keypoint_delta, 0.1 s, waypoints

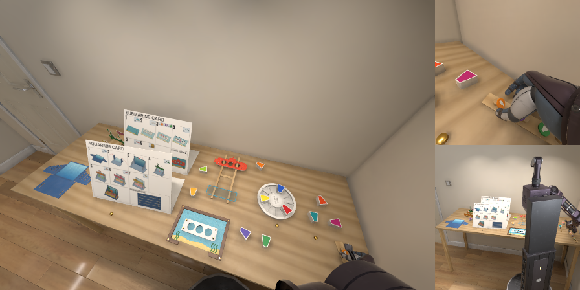R 501 728 130, -2 88 47, 100 0 5, 20, tips 13 17 104, 13 62 105, 5 37 63, -8 34 55, -18 33 50. Base. Camera 764, 0 71 70, 100 0 0

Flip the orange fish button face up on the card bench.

R506520504496500500505500500t500500500i500500500m500500500r500500500l500500500 B500500500
